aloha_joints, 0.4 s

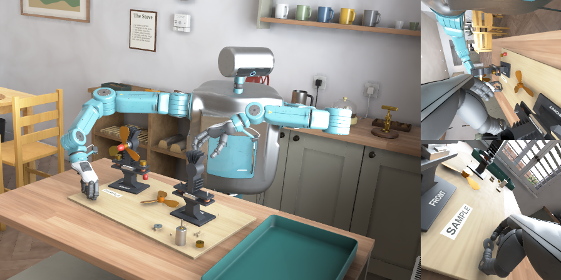R joints 113 86 -120 86 127 -48 -64, 480 -482 5, 1 0 -100, 71 71 1, 12, tips 17 27 106, 18 64 107, 6 44 74. L joints 115 28 -90 124 72 -36 -25, 435 -85 212, 64 -38 -67, 50 86 -1, 56, tips 15 -12 124, 22 -82 126, 4 -83 126. Torso joints 199. Base. Camera 1917 53 707, -95 -8 -29, -10 99 7
[2.008, 0.480, -1.572, 2.166, 1.251, -0.629, -0.429, 0.58, 0.015, -0.012, 0.124, 0.022, -0.082, 0.126, 0.004, -0.083, 0.126, 1.980, 1.493, -2.089, 1.508, 2.219, -0.830, -1.110, 0.13, 0.017, 0.027, 0.106, 0.018, 0.064, 0.107, 0.006, 0.044, 0.074, 0.199, 0.000, 0.000, 0.000]

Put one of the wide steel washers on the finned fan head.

[2.008, 0.481, -1.571, 2.167, 1.251, -0.629, -0.429, 0.58, 0.015, -0.011, 0.124, 0.021, -0.083, 0.126, 0.004, -0.083, 0.126, 1.995, 1.504, -2.074, 1.520, 2.193, -0.855, -1.083, 0.08, 0.018, 0.030, 0.105, 0.019, 0.061, 0.107, 0.006, 0.044, 0.069, 0.199, 0.000, 0.000, 0.000]
